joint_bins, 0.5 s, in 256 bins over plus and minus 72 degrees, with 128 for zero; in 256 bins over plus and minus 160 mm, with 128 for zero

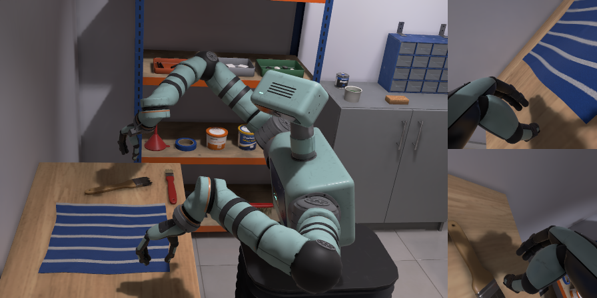R joints 134 62 -105 106 -129 114 -101, 533 -197 105, 0 0 -100, 62 -78 0, 34, tips 13 17 104, 18 62 105, 4 64 105. L joints 106 99 -76 136 102 -83 91, 454 261 79, 2 0 -100, -100 0 -2, 31, tips 13 -20 104, 18 -62 105, 4 -66 105. Torso joints 180. Base. Camera 490 1237 850, -15 -88 -45, -99 12 8

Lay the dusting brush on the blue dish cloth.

119 107 126 105 130 137 145 109 128 119 130 128 133 129 128 129 129 128 128 128 128 128 128 128 136 128 128 128 128 128 127 128 128 128 128 128 128 128
